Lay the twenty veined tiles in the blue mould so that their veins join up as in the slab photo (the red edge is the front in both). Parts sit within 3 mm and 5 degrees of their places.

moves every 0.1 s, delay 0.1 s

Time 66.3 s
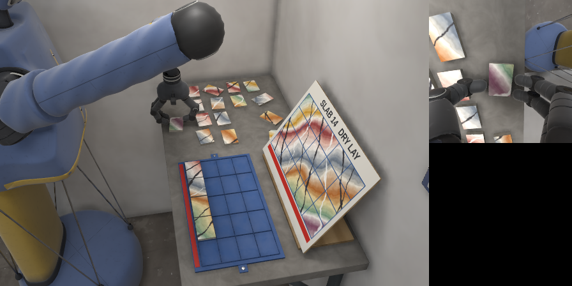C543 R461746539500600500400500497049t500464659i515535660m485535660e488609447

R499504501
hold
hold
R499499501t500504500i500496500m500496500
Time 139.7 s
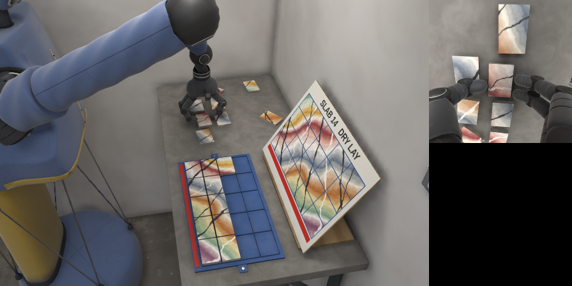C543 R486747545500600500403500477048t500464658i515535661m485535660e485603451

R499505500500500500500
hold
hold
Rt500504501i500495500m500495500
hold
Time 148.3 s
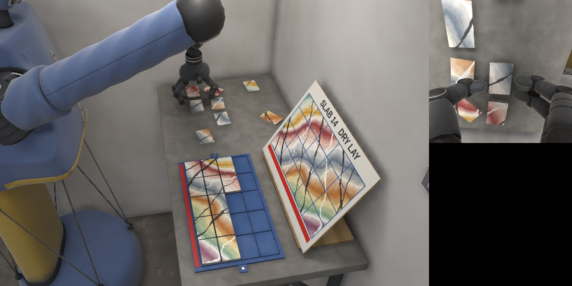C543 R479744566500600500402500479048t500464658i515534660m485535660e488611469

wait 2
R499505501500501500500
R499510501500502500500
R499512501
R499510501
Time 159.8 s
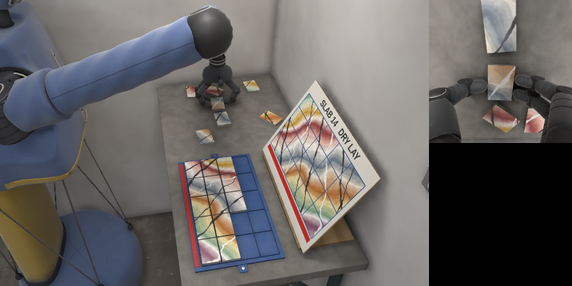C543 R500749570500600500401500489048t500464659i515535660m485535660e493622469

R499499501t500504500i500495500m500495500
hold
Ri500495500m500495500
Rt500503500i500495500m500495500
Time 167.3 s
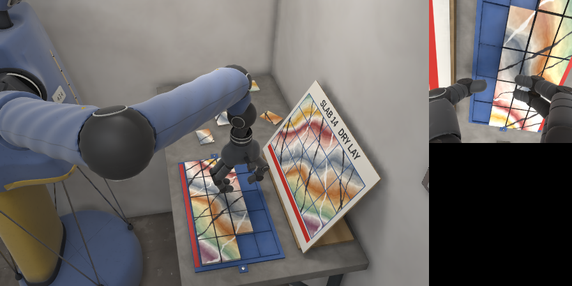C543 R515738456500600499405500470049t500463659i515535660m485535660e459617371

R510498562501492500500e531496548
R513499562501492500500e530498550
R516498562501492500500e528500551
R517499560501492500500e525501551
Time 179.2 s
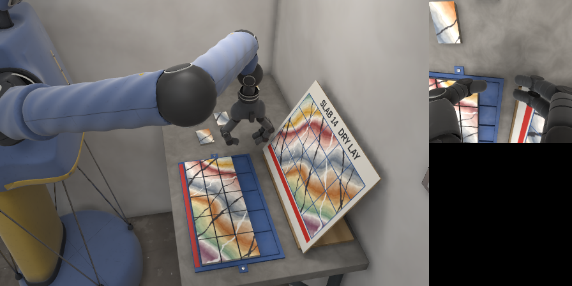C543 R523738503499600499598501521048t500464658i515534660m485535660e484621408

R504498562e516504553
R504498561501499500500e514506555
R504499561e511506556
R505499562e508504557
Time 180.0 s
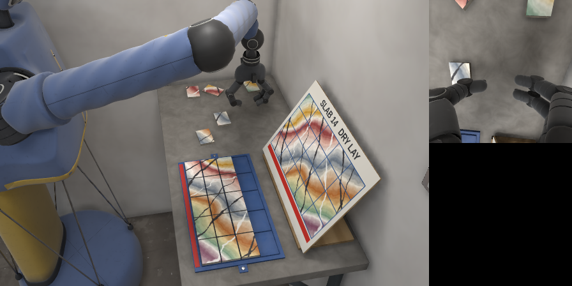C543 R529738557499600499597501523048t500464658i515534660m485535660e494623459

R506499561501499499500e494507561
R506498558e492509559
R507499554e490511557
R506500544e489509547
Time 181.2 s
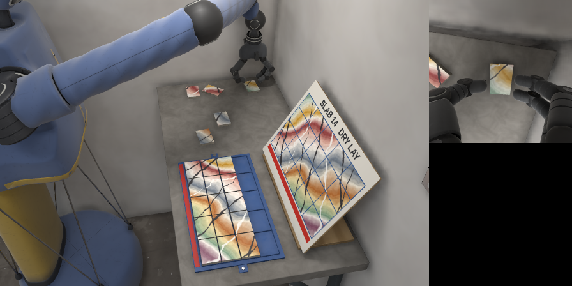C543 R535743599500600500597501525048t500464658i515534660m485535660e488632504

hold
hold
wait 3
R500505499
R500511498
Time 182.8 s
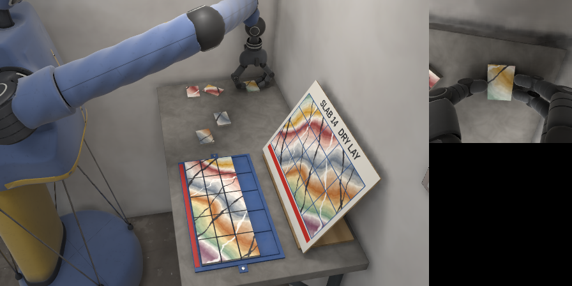C543 R536749599500600500597500525044t500466658i515533660m485533660e489636503

Rt500501500i500499500m500499500
Rt500504499i500498499m500499500
Rt500507498i500496498m500496499
Rt500509497i500494498m500494498
Ri500494498
R499496500
R499491500
R498482495500498500500
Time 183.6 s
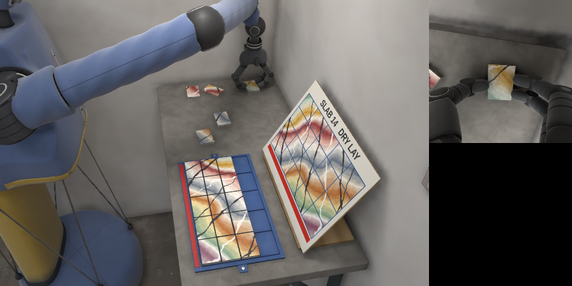C543 R536748599500600500597500525041t500468659i515531660m485531660e489635503

R497475488500493500500e498480487
R496475475500485499500
R494482459500475500500
R492491448500468500500
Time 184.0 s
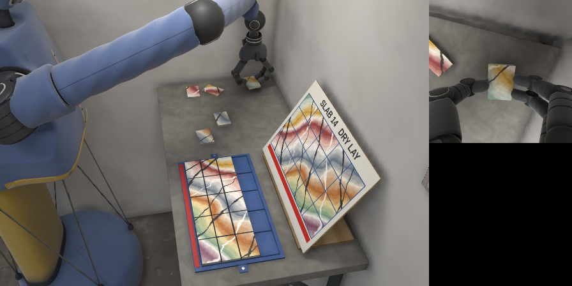C543 R535740593501600500593500537041t500468659i515531660m485531660e489627496

R492496441500464500500e504477445
R491498438500462501500e500476445
R491498438500461501500e498478446
R491499438499461501500e495480448
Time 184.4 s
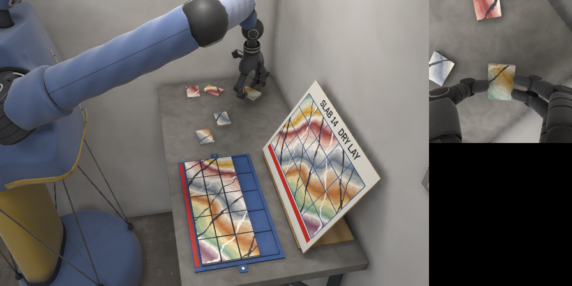C543 R531738569501600500562499578041t500468659i515531660m485531660e490616472

R491498438499461501500e493480451
R491498439499462501500e490481451
R491498438500462500500e488481452
R491499438499461500500e486482453
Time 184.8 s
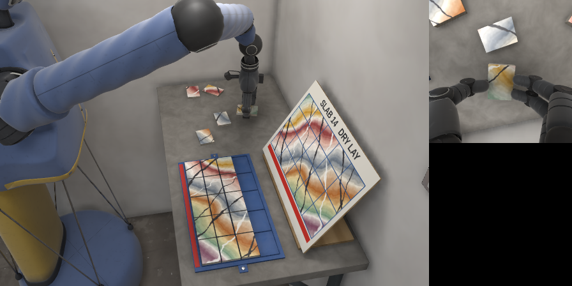C543 R527738542501600500508499600041t500468659i515531660m485531660e486606449

R491498438499461500500e484483455
R491499439499461501500e482484456
R491498438499461501500e481486457
R491498441499462500500e481487460
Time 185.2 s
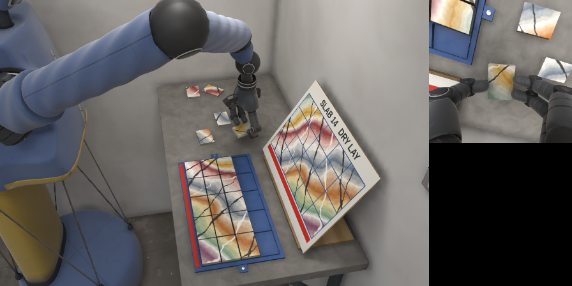C543 R523738514500600501451500587041t500468659i515531660m485531660e478597428

R492498447499461500500e481488465
R493499457499462500500e488501465
R495500468499462500500e498523459
R497503480499464500500e507538460
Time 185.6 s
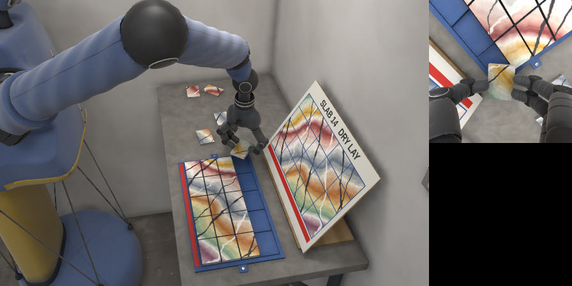C543 R519738491500600501411500545041t500468659i515531660m485531660e470593410

R498507489499467500500e512543469
R498508497499472500500e512538479
R498508500499479500500e509527490
R498505502499486500500
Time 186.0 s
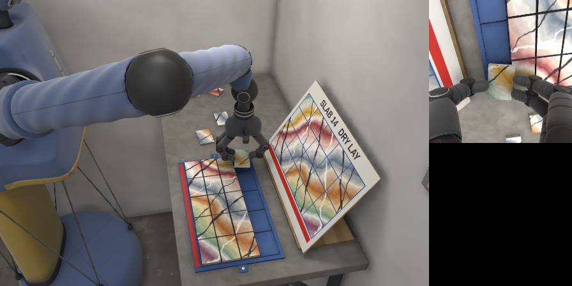C543 R519741484500600501400500497041t500468659i515531660m485531660e473609396

R499502502499493500500
hold
hold
hold
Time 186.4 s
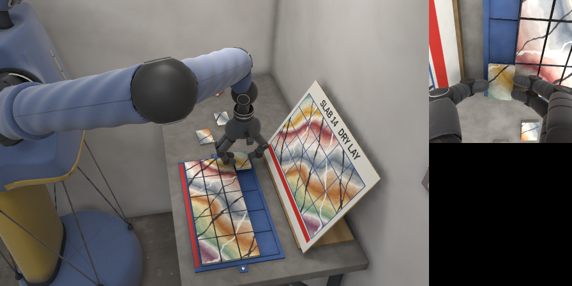C543 R518743485500600500401500483041t500468659i515531660m485531660e474612396

hold
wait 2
R499501500
R499504500501499500500
R499505500
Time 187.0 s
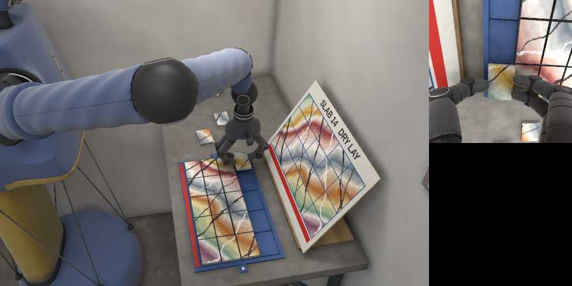C543 R518744484500600500401500483041t500468659i515531660m485531660e474612396

R499505500
R499504501t500509496
hold
R499499501
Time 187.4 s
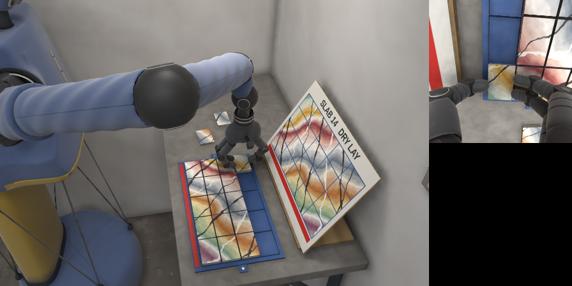C543 R518746484500600501402500482041t500468659i515531660m485531660e475614395

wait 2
Rt500507497i500496499m500495498
Rt500502499i500498500m500498500
Rt500499500i500501500m500501500
Rt500498500i500502500m500502500
Rt500496500i500504501m500504501
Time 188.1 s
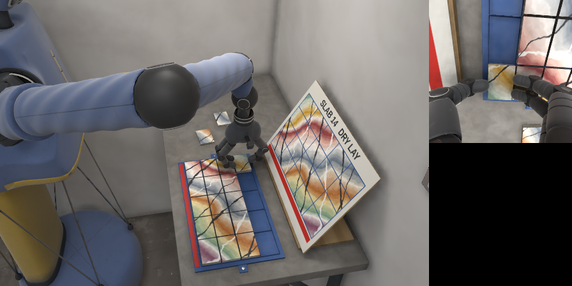C543 R518746484500600500402500482042t500467659i515531660m485531660e475614395

R499499501m500503500
hold
Ri500503501
hold
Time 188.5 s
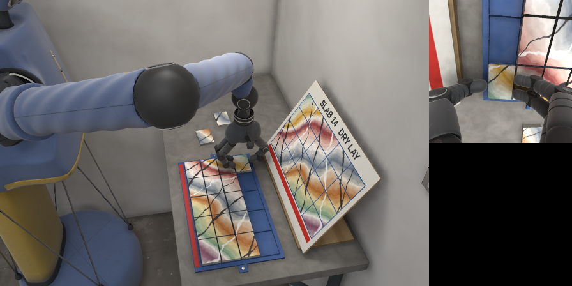C543 R519746484500600500402500482048t500464659i515533660m485534660e475614396

R499493501i500504501
R498487502
R497481508500499499500i500501499
R495479517500497499500i500499499
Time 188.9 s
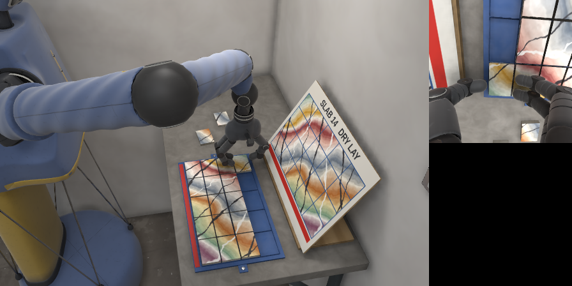C543 R518743485500600501402500482050t500464659i515537661m485535660e474613395

R492485532499494500500i500498499e507489525
R489492546499492500500e513492537
R488497555500490500500e516496543
R487499558500489500500e516498546
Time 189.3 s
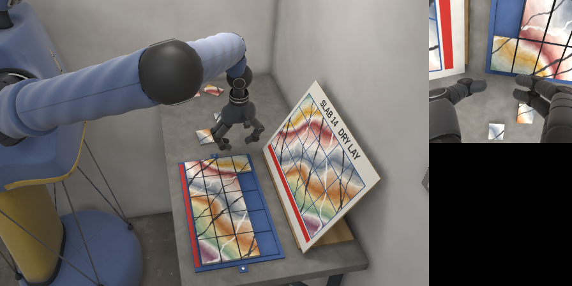C543 R515738500500600500404500473049t500464659i515535660m485535660e477608406

R486498559500489500500e515499548
R485499560501489500500e513500549
R485499560501489500500e511500549
R485499560501489500500e509500551
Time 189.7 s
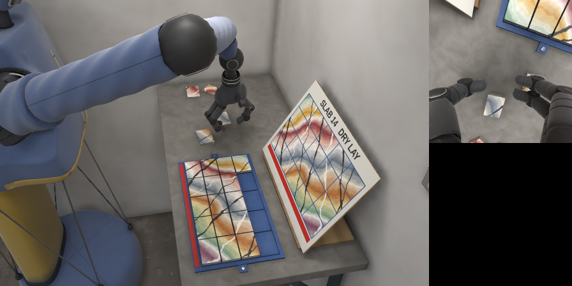C543 R510738526500600500410500457049t500464659i515535660m485535660e483606427

R486498559500489500500
R486498559500489500500
R485499559501489500500
R486499559501489500500e501504551
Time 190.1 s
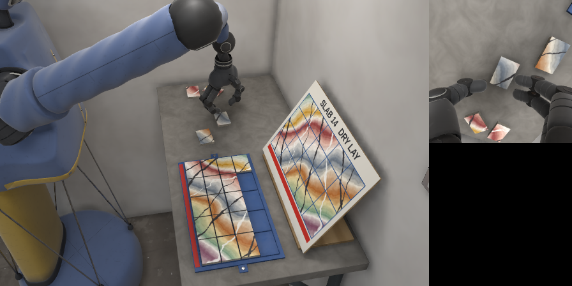C543 R504738552500600499418499442049t500464659i515535660m485535660e486606452

R486499558501490499500e497502553
R486499558501489499500e495503553
R486499554501489500500e494505548
R488499549501489500500
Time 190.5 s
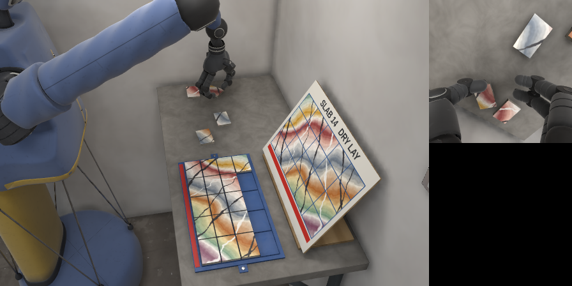C543 R499738577500600500429500430049t500464659i515535660m485535660e485606475

R491500537501490500500
R493502526501490499500
R496506514501490499500
R498509507500491500500
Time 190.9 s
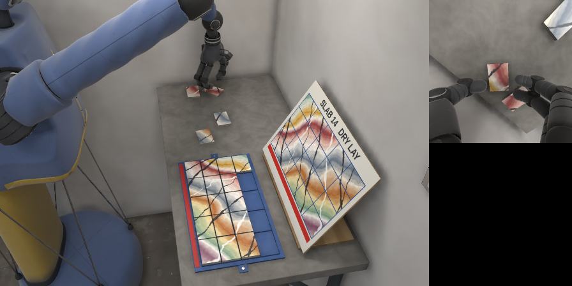C543 R496739592500600500441500419049t500464659i515535660m485535660e482607491

R499509502500493500500
R498508501501495500500
R499505500
R499502500500499499500
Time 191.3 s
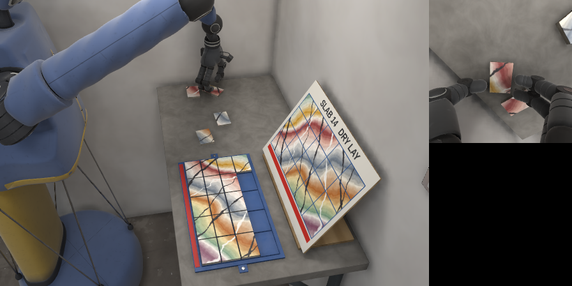C543 R496743593499600500449500414049t500464659i515535660m485535660e482609494

R499500500
hold
hold
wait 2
R499505500
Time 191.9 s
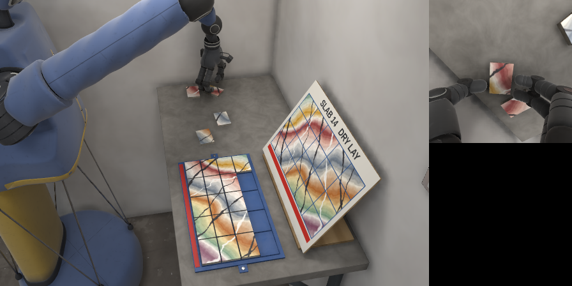C543 R496744593500600500449500414049t500464659i515535660m485535660e482609494

R499510500
R499512500
R499510500
R499505500
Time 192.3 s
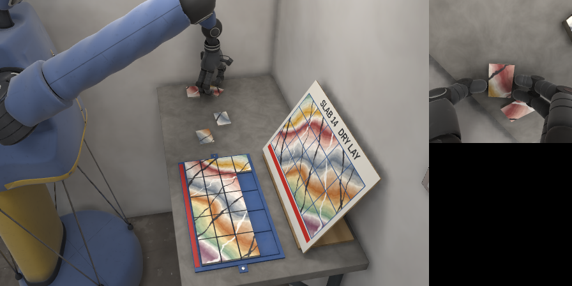C543 R496747592500600500449500414049t500464659i515535660m485535660e483612494

hold
hold
Rt500505500i500495500m500495500
hold
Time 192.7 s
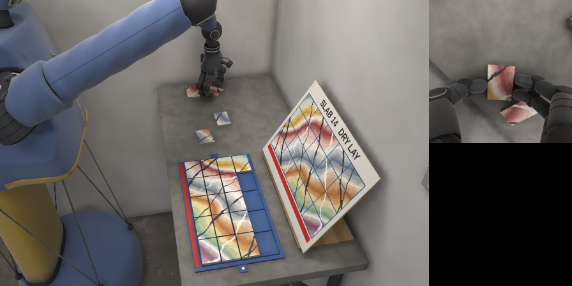C543 R496749592500600500449500414049t500464659i515535660m485535660e484613495

Ri500495500m500495500
Ri500495500m500495500
Rt500504498i500498499m500498499
Rt500507497i500496498m500496498
Rt500510495i500495497m500495497
Rt500509496
R499496500t500510496i500494498m500494498
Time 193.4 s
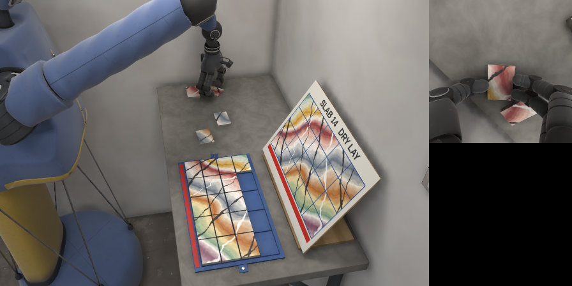C543 R496749592500600500449500414041t500467659i515531660m485531660e484613495

R499490500500501500500
R500482496t500509496
R502476488500502500500e497485486
R505476475500504500500e500484474
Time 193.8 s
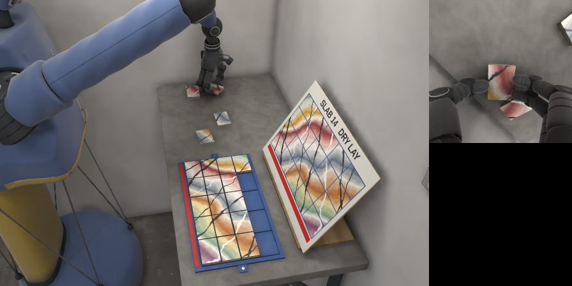C543 R496744591500600500448500414041t500468659i515531660m485531660e483611493

R508483460500506501500e505489461
R510492449500508501500e508495451
R512497443500509500500e508498447
R513498439500510500500e506499444
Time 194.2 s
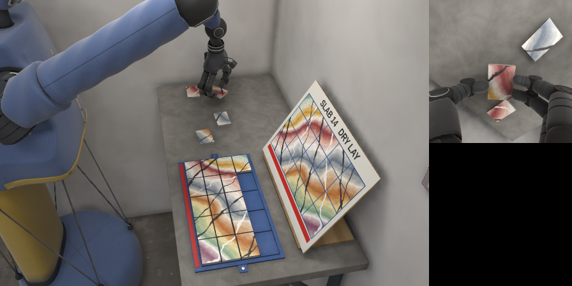C543 R500738572500600501440500420041t500468659i515531660m485531660e484605477

R512498439499510500500e504500443
R512499439499510500500e501501445
R513499441499510501500e498500447
R513499440499510501500e496501447
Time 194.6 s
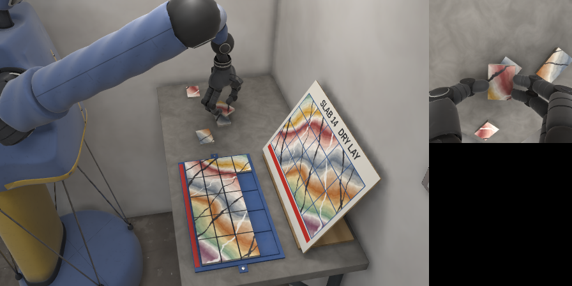C543 R505738545500600501428501430041t500468659i515531660m485531660e485604451

R512498439499510500500e494502447
R512498440499510500500e492502448
R513498440499510500500e490503449
R512499440499510500500e488504450
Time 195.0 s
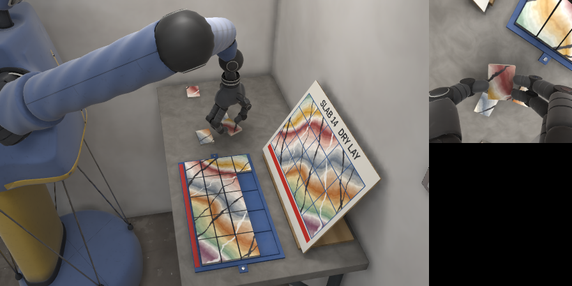C543 R511738518500600501419501442041t500468659i515531660m485531660e482604426

R512499440499510500500e485505450
R513498440499510500500e484506452
R513498440499509500500e483506454
R511498443499509500500e485516453
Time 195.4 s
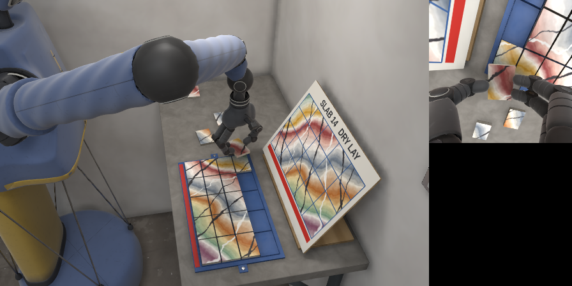C543 R517738491500600501411500455041t500468659i515531660m485531660e475606404

R510499448499510500500e487524454
R509500457499510500500
R506500469499510500500
R503502481499509500500
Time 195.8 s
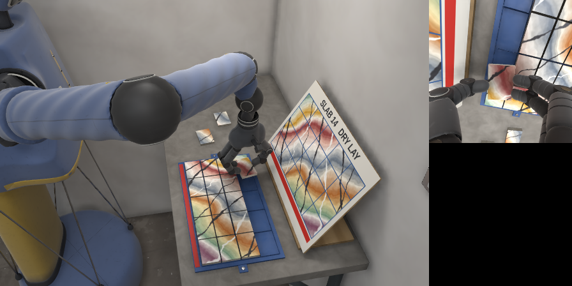C543 R521738470500600501405500468041t500468659i515531660m485531660e468613384

R502506490499509500500
R501508496499508500500
R500508499499505499500
R499505501499503499500
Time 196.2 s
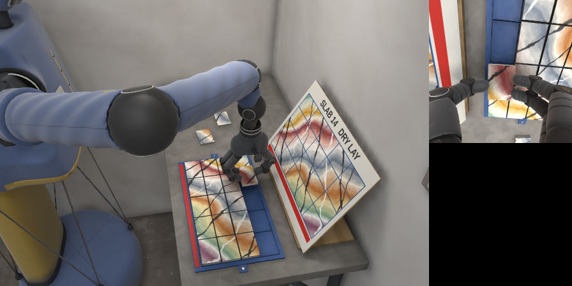C543 R522742465499600501402500481041t500468659i515531660m485531660e466616380

R498502501
hold
hold
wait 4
R499501501
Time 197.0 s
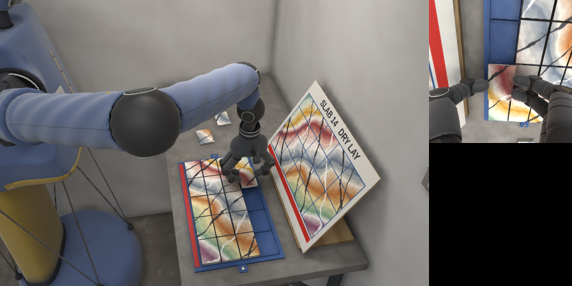C543 R522743465500600500402500482041t500468659i515531660m485531660e467617380

R500504501
R500505500
R499505500
R499503501
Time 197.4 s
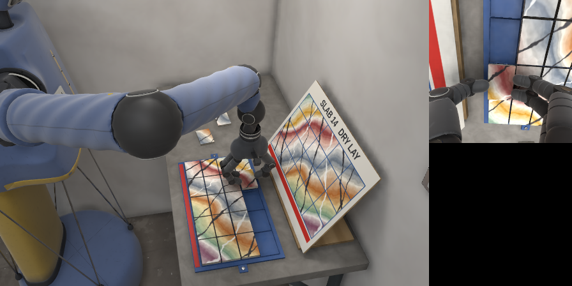C543 R522745465500600500402500482041t500468659i515531660m485531660e468618381

R499501501
hold
R499499501
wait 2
Rt500505498i500496499m500496499
Rt500499500i500499500m500499500
Rt500498500i500502500m500502500
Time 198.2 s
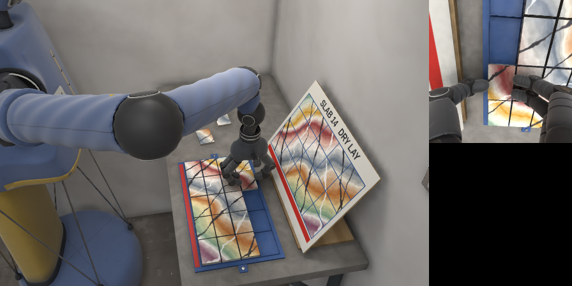C543 R522747465500600500402500482041t500468659i515531660m485531660e468619381

Rt500497500i500503500m500503500
Rt500497500i500504501m500504501
hold
Ri500503501m500503501
